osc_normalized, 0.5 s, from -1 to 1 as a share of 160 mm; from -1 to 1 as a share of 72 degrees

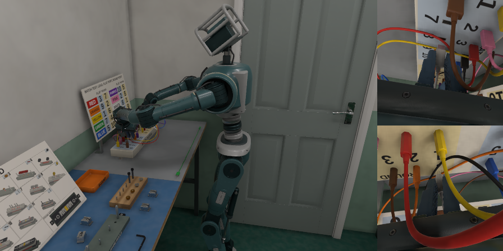R 610 -161 91, 53 12 -84, -21 98 0, 10. L 561 15 94, 1 -55 -84, 100 1 0, 15. Base. Camera -80 1369 711, 20 -91 -36, -98 -21 0

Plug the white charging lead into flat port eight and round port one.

[0.009, 0.004, -0.039, 0.000, 0.000, 0.000, 0.99, -0.009, -0.005, -0.047, 0.000, 0.000, 0.000, 1.00, 0.000, 0.000, 0.000]
